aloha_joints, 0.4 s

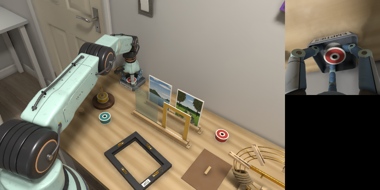R joints -35 76 34 -5 61 -23, 561 419 21, 5 3 -100, 48 87 5, 59, tips 0 -38 147, 32 19 147, -32 19 146. Torso joints 286. Base. Camera 12 -429 841, 43 60 -67, 81 -59 -1
[-0.619, 1.322, 0.600, -0.091, 1.059, -0.409, 0.41, 0.000, -0.038, 0.147, 0.032, 0.019, 0.147, -0.032, 0.019, 0.146, 0.286, 0.000, 0.000, 0.000]

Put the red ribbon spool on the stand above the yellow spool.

[-0.620, 1.305, 0.613, -0.092, 1.062, -0.390, 0.46, 0.000, -0.042, 0.146, 0.034, 0.020, 0.147, -0.035, 0.020, 0.146, 0.286, 0.000, 0.000, 0.000]
